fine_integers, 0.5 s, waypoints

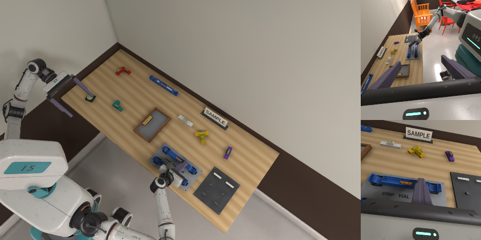R 527 -399 45, 79 -13 -60, -17 -99 0, 0. L 449 128 364, -10 -86 -51, -99 10 1, 128. Base. Camera 96 -633 1439, 41 24 -88, 48 -87 -2
52663,-39942,4521,27355,-2307,13660,0,44933,12807,36385,14948,-16469,8423,12800,0,0,0

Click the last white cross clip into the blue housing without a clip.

53386,-43187,6584,27726,-2440,12917,3594,45194,12606,36346,14966,-16462,8381,12800,26,1,1
